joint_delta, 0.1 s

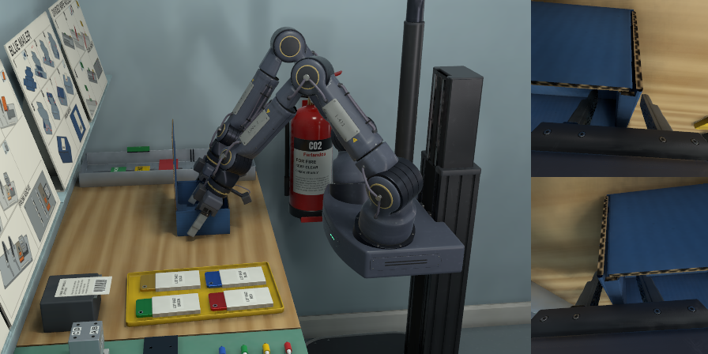R joints -19 39 -26 111 -101 4 98, 551 -217 807, 54 -2 -84, 2 100 -1, 49. L joints -49 56 -31 99 -34 12 59, 559 0 809, 54 -2 -84, 3 100 0, 63. Torso joints 436. Base. Camera 584 1735 1641, -12 -92 -37, -99 13 0

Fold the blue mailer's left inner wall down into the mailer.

R347552298490426373647515 L502479511498500522491521
